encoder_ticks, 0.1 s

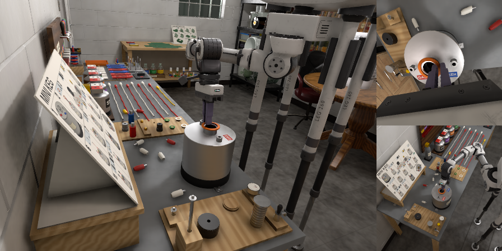R joints 72 89 -79 134 98 -89 77, 595 4 191, 6 17 -98, -25 -95 -18, 8. Torso joints 654. Base. Camera 1104 533 518, -57 -70 -43, -80 60 7
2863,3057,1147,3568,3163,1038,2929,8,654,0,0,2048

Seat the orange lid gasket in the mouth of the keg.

2865,3056,1147,3569,3163,1038,2928,20,654,0,0,2048
